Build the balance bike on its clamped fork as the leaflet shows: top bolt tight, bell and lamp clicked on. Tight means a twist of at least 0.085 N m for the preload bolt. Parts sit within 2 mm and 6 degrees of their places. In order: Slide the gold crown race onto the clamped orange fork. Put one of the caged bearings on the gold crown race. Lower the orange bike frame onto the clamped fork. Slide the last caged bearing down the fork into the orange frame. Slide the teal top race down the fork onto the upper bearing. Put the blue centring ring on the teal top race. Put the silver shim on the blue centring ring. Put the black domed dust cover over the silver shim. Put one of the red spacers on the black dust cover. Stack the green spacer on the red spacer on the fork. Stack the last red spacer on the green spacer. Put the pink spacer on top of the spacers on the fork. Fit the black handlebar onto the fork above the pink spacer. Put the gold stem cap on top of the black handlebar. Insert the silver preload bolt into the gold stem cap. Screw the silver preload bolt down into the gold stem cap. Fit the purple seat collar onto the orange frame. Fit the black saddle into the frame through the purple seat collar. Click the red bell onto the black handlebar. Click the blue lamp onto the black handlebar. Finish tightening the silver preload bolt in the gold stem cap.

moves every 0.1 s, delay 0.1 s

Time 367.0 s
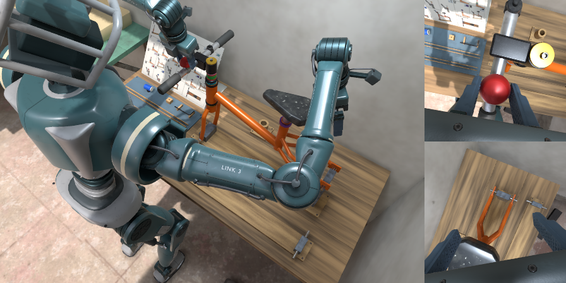C555 R579654383531595498495500400110e536630319 L477664447516597520579500439042e405609479

hold
hold
L500498500
L497485499
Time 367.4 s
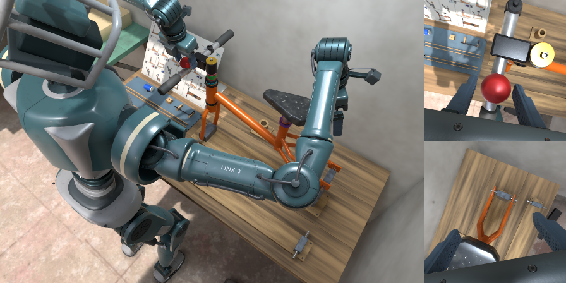C555 R578654383531595498495500400110e536630319 L476663447516597520579500439054e405609479

L491472500
L477477511
L463491524500500500503
L457501532
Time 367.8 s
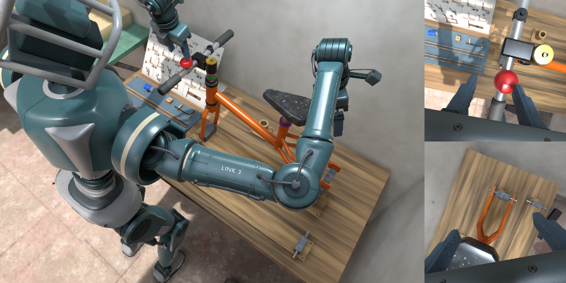C555 R578654382531595499495500400110e536630319 L471655449516597521579500439054e399605480

L457508534
L461517534e451515513
L466525533500500501500
L472533532498499502500
